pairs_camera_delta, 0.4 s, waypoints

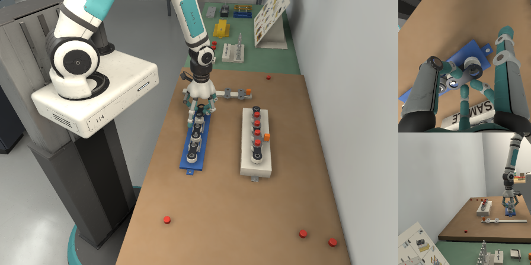R 8 -87 1132, 0 72 69, 99 11 -11, 24, tips 0 -20 133, 95 -31 143, 11 16 132, -12 16 132, -89 -29 145. Base. Camera 1620, 0 -72 -69

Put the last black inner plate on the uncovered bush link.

position x=+0 y=+8 z=+7 grip=-15 thumb thumb_x=+0 thumb_y=+4 thumb_z=-3 index index_x=+4 index_y=-2 index_z=-3 middle middle_x=+0 middle_y=-5 middle_z=-3 ring ring_x=+0 ring_y=-3 ring_z=-1 little little_x=-1 little_y=+0 little_z=+0 | base forward=+0 left=+0 turn_left=+0.0
